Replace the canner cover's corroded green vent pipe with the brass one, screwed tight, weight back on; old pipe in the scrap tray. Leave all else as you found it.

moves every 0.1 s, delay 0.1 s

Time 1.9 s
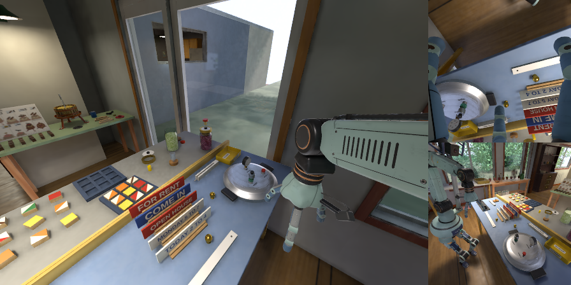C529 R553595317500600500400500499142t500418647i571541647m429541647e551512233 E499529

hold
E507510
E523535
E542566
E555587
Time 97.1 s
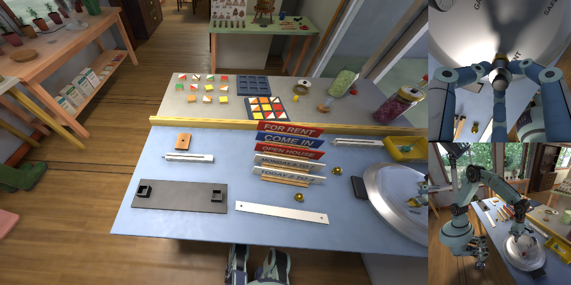C554 R666622284500600500467500406025t500480645i518510646m483510645e594523251 E515554

Ri485492492m514493493
hold
Rt500506498i491496497m508496497
R500500500500499500500t500501500i499500500m501499500
R500500500500498500500t500498500i502501500m499501500
Rt500496500i503502500m497502500
R500496499500499500500t500492500i507504500m493504500
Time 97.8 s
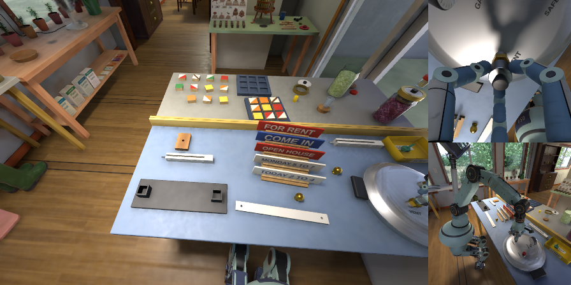C554 R666621284500600500469500405029t500478646i520511646m481511646e594523251 E515554

R500487499t500492500i507504500m492505500
R499475500i505503500m494503500
R498465499499500499500t500497500
R492461496t500490500i509505500m491505500
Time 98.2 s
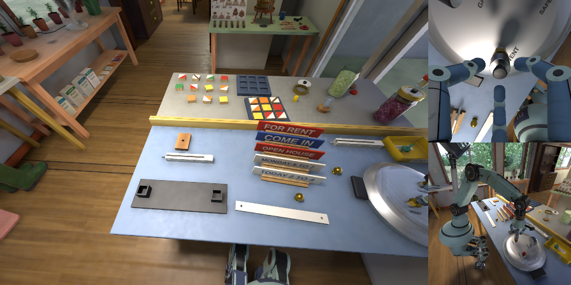C554 R665614284500600500469500405045t500470646i527515646m474515646e592521250 E515554

R480465489500500500500t500478501i519511501m481511501
R470469484i518510500
R466472482t500487500i512507500
R467474482
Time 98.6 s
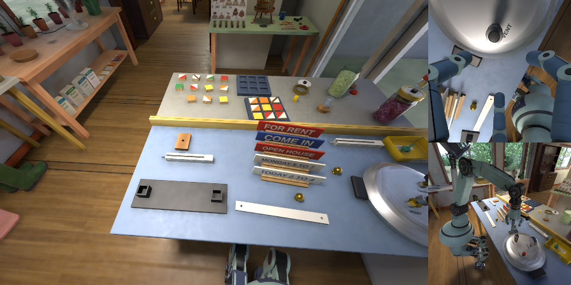C554 R656599279501600500469500405083t500450647i543525647m457524647e581514245 E515554

R469476483
R473480485
R480485489
R488491494
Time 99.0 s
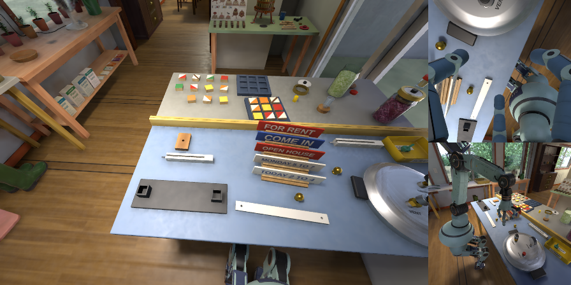C554 R643590272501600500469501405089t500447646i546526647m455526647e567507238 E515554

R495496498
hold
hold
hold
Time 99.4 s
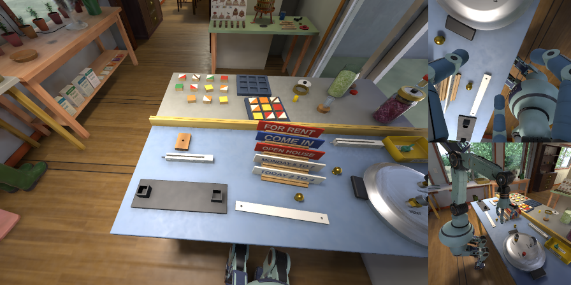C554 R641588271500600500469500405089t500447646i546526647m455526647e563506236 E515554

hold
hold
hold
hold
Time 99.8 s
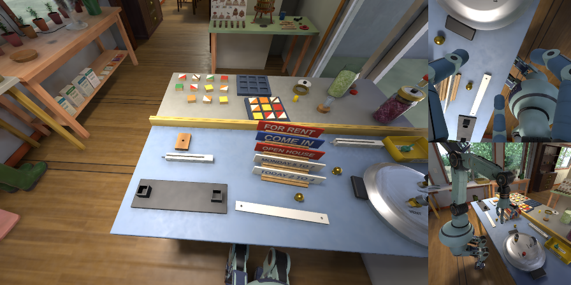C554 R641588271500600500469500405089t500447646i546526647m455526647e564506236 E515554

hold
hold
hold
hold
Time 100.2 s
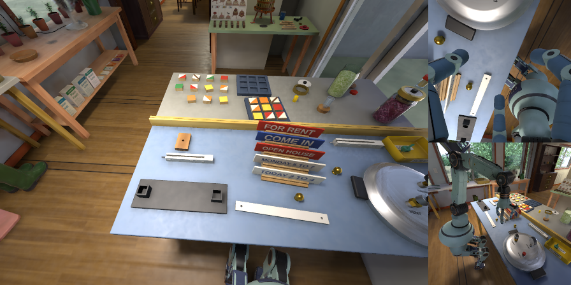C554 R641588271500600500469500405089t500447646i546526647m455526647e564506236 E515554

done
